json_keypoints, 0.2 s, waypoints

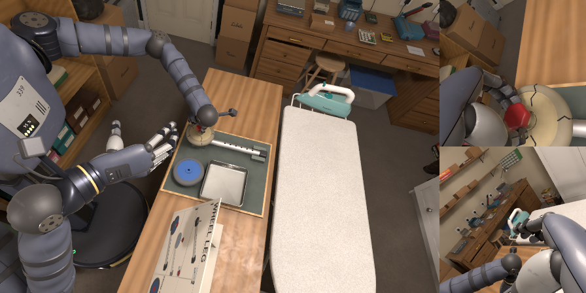R 439 -60 491, -2 96 -27, 100 4 7, 96, tips 15 -12 123, 21 106 124, 4 106 125, -13 107 122, -28 104 102. L 536 250 113, 0 0 -100, 38 -93 0, 29, tips 15 -25 124, 24 -69 125, 6 -69 125, -10 -43 56, -22 -41 51. Camera 576 -346 888, 5 55 -83, 99 8 11
{"right": {"points": [441.5, -175.2, 523.2, 381.0, -62.0, 487.2, 496.7, -57.2, 494.9], "thumb": [14.9, -12.0, 123.1], "index": [21.1, 105.6, 124.2], "middle": [3.9, 106.3, 125.3], "ring": [-12.5, 106.7, 121.6], "little": [-28.1, 104.3, 102.2]}, "left": {"points": [536.8, 250.9, 232.8, 545.6, 227.9, 112.9, 527.2, 273.0, 112.7], "thumb": [15.0, -24.9, 124.1], "index": [23.9, -68.8, 125.3], "middle": [6.4, -68.5, 124.9], "ring": [-10.0, -43.2, 55.8], "little": [-21.7, -41.4, 50.9]}}

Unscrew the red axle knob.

{"right": {"points": [442.3, -175.3, 523.3, 381.8, -62.1, 487.3, 497.5, -57.3, 495.0]}, "left": {"points": [537.0, 250.8, 232.8, 537.2, 223.0, 112.8, 535.3, 278.4, 112.8], "thumb": [14.9, -21.0, 124.3], "index": [23.9, -72.9, 125.7], "middle": [6.8, -72.5, 125.2], "ring": [-10.1, -43.5, 55.6], "little": [-21.2, -41.0, 51.3]}}
